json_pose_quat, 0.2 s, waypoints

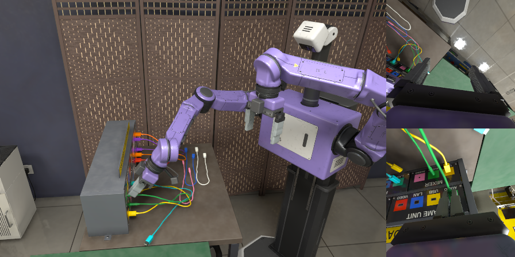R 734 -196 149, 52 -30 -80, 51 86 1, 8. L 415 76 410, 0 0 -100, 0 100 0, 94. Camera 1051 575 821, -53 -71 -46, -81 59 1
{"right": {"position": [0.734, -0.196, 0.149], "rotation": [0.305, 0.253, 0.914, -0.081], "gripper": 0.008}, "left": {"position": [0.415, 0.076, 0.410], "rotation": [0.001, 0.000, 1.000, -0.001], "gripper": 0.094}}

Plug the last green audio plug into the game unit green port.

{"right": {"position": [0.746, -0.202, 0.144], "rotation": [0.327, 0.251, 0.907, -0.088], "gripper": 0.000}, "left": {"position": [0.417, 0.075, 0.409], "rotation": [0.000, 0.000, 1.000, 0.000]}}
